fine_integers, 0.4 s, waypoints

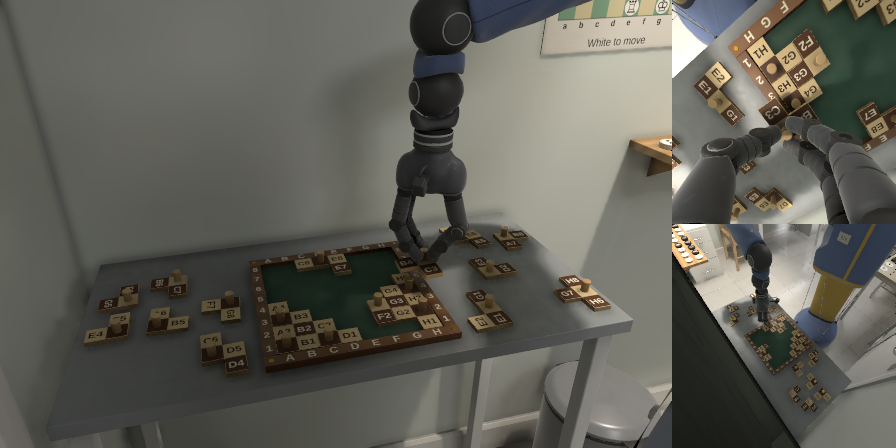R 652 -244 78, 0 0 -100, 87 50 0, 2, tips 0 -14 176, 15 11 178, -15 9 178. Camera 96 300 514, 75 -49 -45, -56 -83 -2
65248,-24395,7843,15683,27185,-14,196,0,-1434,17631,1517,1076,17814,-1517,950,17793

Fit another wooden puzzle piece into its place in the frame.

69164,-9945,7843,15739,27172,95,0,0,-1212,17539,1517,930,17753,-1517,804,17695
